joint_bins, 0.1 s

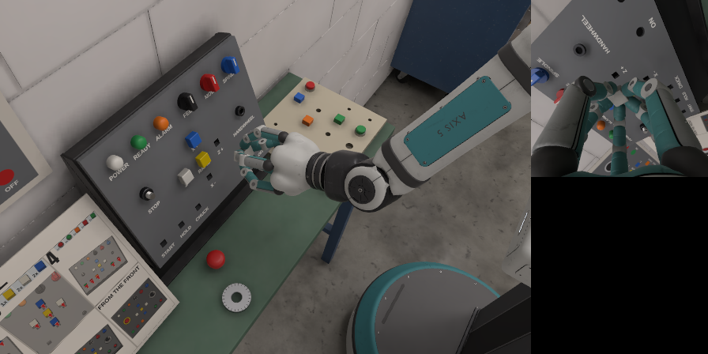R joints -41 28 121 -120 44 61, 616 290 215, 90 -1 -45, 1 100 0, 18, tips 0 -19 146, 17 -5 146, 9 13 146, -10 13 146, -16 -5 146. Torso joints 774. Base. Camera 341 665 831, 30 -47 -83, -82 -58 4

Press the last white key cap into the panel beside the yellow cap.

131 134 123 124 129 130 6 128 128 128 128 128 128 128 128 128 127 128 129 129 127 129 128 128 128 128
